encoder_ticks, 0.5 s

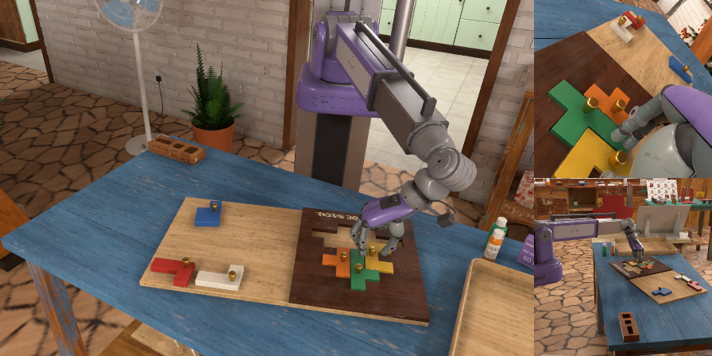R joints -19 83 170 -35 -96 106, 676 96 47, -3 -1 -100, 5 -100 1, 31, tips 15 24 122, 24 70 123, 6 71 123, -8 30 72, -18 31 64. Torso joints 624. Camera 1398 -34 661, -83 -11 -54, -15 99 3
1835,2995,170,1646,961,3253,31,15,24,122,24,70,123,6,71,123,-8,30,72,-18,31,64,624

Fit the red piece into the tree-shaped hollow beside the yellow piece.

1862,3030,167,1640,944,3218,34,15,23,122,24,71,123,6,72,124,-9,31,78,-18,33,70,624
